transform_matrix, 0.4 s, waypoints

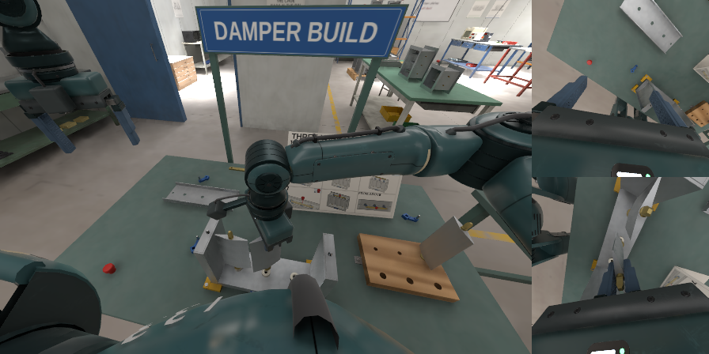R 304 50 209, 0 0 -100, 82 58 0, 13. L 361 408 383, 0 0 -100, 43 -90 0, 110. Base. Head 11 42. Camera 111 16 574, 73 14 -67, 19 -98 0
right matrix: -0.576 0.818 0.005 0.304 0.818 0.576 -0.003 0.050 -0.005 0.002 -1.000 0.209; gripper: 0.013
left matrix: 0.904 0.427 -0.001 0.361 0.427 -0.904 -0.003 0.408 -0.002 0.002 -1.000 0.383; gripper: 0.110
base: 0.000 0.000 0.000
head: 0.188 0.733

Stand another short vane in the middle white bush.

right matrix: -0.575 0.818 0.002 0.303 0.818 0.575 0.000 0.053 -0.002 0.002 -1.000 0.206; gripper: 0.000
left matrix: 0.904 0.427 -0.001 0.361 0.427 -0.904 -0.003 0.407 -0.002 0.003 -1.000 0.384
